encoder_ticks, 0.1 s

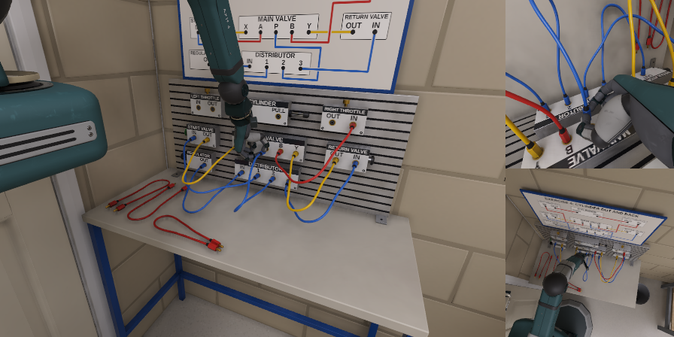R joints 1 58 96 -2 -124, 672 -45 172, 67 -51 -55, -11 66 -74, 3, tips 20 33 107, 19 56 108, 6 46 62. Torso joints 787. Camera -59 -391 466, 81 43 -39, 47 -88 2
2057,2708,3138,2028,634,3,20,33,107,19,56,108,6,46,62,787

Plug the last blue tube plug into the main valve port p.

2054,2713,3137,2013,604,0,21,44,101,20,47,102,6,46,63,787
